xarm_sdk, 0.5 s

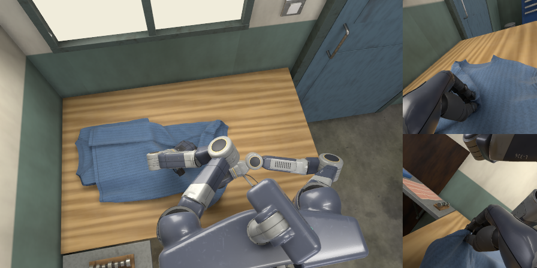R 235 100 127, -17 62 -77, -20 74 64, 0, tips 13 44 124, 22 54 127, 3 46 124, -12 47 122, -28 48 109. L 422 109 29, -8 -35 -93, -64 74 -22, 0, tips 14 -38 124, 21 -52 126, 5 -49 125, -12 -47 121, -28 -49 109. Base. Camera 0 174 1314, 38 -8 -92, -17 -98 2
right.set_servo_cartesian([235.1, 99.8, 127.1, 140.0, -0.1, -165.0])
right.set_gripper_position(0)
right.move_thumb(12.6, 44.0, 123.6)
right.move_index(21.8, 54.2, 126.8)
right.move_middle(2.7, 46.2, 123.5)
right.move_ring(-12.4, 47.2, 121.8)
right.move_little(-27.5, 48.4, 108.7)
left.set_servo_cartesian([422.2, 108.8, 29.3, -166.5, -16.2, -143.2])
left.set_gripper_position(0)
left.move_thumb(14.3, -37.9, 124.0)
left.move_index(21.4, -52.0, 126.2)
left.move_middle(4.7, -49.0, 125.4)
left.move_ring(-12.3, -46.7, 121.4)
left.move_little(-27.9, -49.4, 109.3)
base.move(0.0, 0.0, 0.0)

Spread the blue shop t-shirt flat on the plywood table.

right.set_servo_cartesian([235.1, 100.0, 127.1, 140.0, -0.2, -165.0])
right.move_thumb(20.1, 78.9, 103.7)
right.move_index(18.4, 28.8, 114.5)
right.move_middle(5.0, 38.3, 119.0)
left.set_servo_cartesian([428.4, 104.8, 37.8, -166.5, -16.3, -143.2])
left.move_thumb(20.4, -74.9, 104.2)
left.move_index(18.7, -27.6, 114.1)
left.move_middle(5.1, -38.0, 119.6)
left.move_ring(-12.3, -46.6, 121.4)
left.move_little(-27.8, -49.4, 109.4)
base.move(0.0, -0.3, 0.0)
